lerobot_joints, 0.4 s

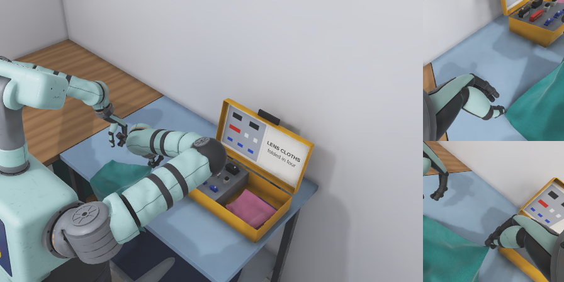R joints 105 37 -98 109 77 -71 131, 473 31 908, -12 20 -97, 99 3 -11, 0, tips 10 47 102, 17 38 104, 2 42 105. L joints 75 73 -79 105 105 -61 67, 484 217 873, -41 -27 -87, -91 12 40, 19, tips 12 -24 105, 17 -55 105, 3 -56 105. Torso joints 225. Base. Camera -219 -754 1910, 60 47 -65, 65 -76 6
{"right_j1.pos": 105.0, "right_j2.pos": 36.6, "right_j3.pos": -98.1, "right_j4.pos": 108.9, "right_j5.pos": 77.4, "right_j6.pos": -70.5, "right_j7.pos": 130.6, "right_grip.pos": 0, "right_thumb_x.pos": 9.7, "right_thumb_y.pos": 47.3, "right_thumb_z.pos": 101.7, "right_index_x.pos": 16.8, "right_index_y.pos": 37.7, "right_index_z.pos": 103.5, "right_middle_x.pos": 1.5, "right_middle_y.pos": 42.3, "right_middle_z.pos": 105.0, "left_j1.pos": 75.1, "left_j2.pos": 73.1, "left_j3.pos": -78.5, "left_j4.pos": 105.1, "left_j5.pos": 104.8, "left_j6.pos": -60.7, "left_j7.pos": 66.5, "left_grip.pos": 24, "left_thumb_x.pos": 12.4, "left_thumb_y.pos": -23.6, "left_thumb_z.pos": 104.9, "left_index_x.pos": 17.4, "left_index_y.pos": -55.0, "left_index_z.pos": 105.5, "left_middle_x.pos": 3.1, "left_middle_y.pos": -55.6, "left_middle_z.pos": 105.1, "t1.pos": 225.2, "forward.pos": 0.0, "left.pos": 0.0, "turn_left.pos": 0.0}

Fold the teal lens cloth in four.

{"right_j1.pos": 105.0, "right_j2.pos": 36.6, "right_j3.pos": -98.1, "right_j4.pos": 109.0, "right_j5.pos": 77.4, "right_j6.pos": -70.6, "right_j7.pos": 130.6, "right_grip.pos": 0, "right_thumb_x.pos": 15.5, "right_thumb_y.pos": 62.6, "right_thumb_z.pos": 94.0, "right_index_x.pos": 16.6, "right_index_y.pos": 28.2, "right_index_z.pos": 99.4, "right_middle_x.pos": 4.1, "right_middle_y.pos": 35.3, "right_middle_z.pos": 101.7, "left_j1.pos": 78.8, "left_j2.pos": 65.6, "left_j3.pos": -82.3, "left_j4.pos": 98.3, "left_j5.pos": 110.3, "left_j6.pos": -70.9, "left_j7.pos": 68.7, "left_grip.pos": 24, "left_thumb_x.pos": 12.6, "left_thumb_y.pos": -23.7, "left_thumb_z.pos": 104.9, "left_index_x.pos": 17.4, "left_index_y.pos": -55.0, "left_index_z.pos": 105.5, "left_middle_x.pos": 3.9, "left_middle_y.pos": -55.5, "left_middle_z.pos": 105.2, "t1.pos": 225.2, "forward.pos": 0.0, "left.pos": 0.1, "turn_left.pos": 0.0}
